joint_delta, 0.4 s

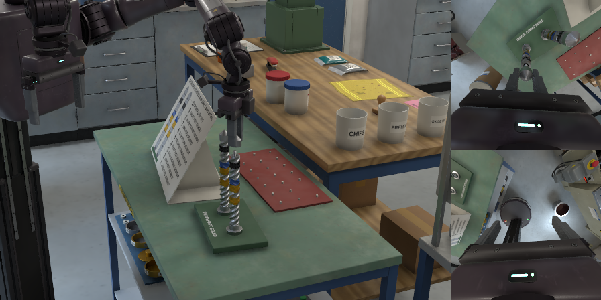R joints -20 142 48 117 -77 49 154, 396 -200 467, 0 0 -100, 0 -100 0, 110. L joints 116 37 -121 88 -76 21 148, 542 230 291, 0 0 -100, -17 99 0, 27. Torso joints 827. Base. Camera 1398 -1026 924, -53 75 -40, 82 58 0

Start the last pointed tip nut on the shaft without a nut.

L490504501508508490506473 B500500500
